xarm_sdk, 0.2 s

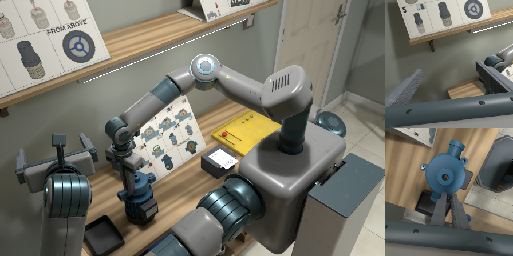R 507 250 1008, 0 0 -100, -98 -22 0, 12. L 411 480 1396, 92 -26 -28, -28 -96 -3, 128. Base. Camera -288 668 1939, 58 -54 -61, -68 -73 -1
right.set_servo_cartesian([506.8, 250.4, 1008.4, 179.9, -0.1, -77.2])
right.set_gripper_position(82)
left.set_servo_cartesian([411.3, 480.1, 1395.8, -173.9, -73.4, -22.2])
left.set_gripper_position(850)
base.move(0.0, 0.0, 0.0)

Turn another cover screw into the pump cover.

right.set_servo_cartesian([506.5, 249.8, 1009.5, 179.9, -0.1, -77.2])
right.set_gripper_position(149)
left.set_servo_cartesian([411.1, 480.0, 1395.9, -173.6, -73.5, -22.5])
base.move(0.0, -0.1, 0.0)
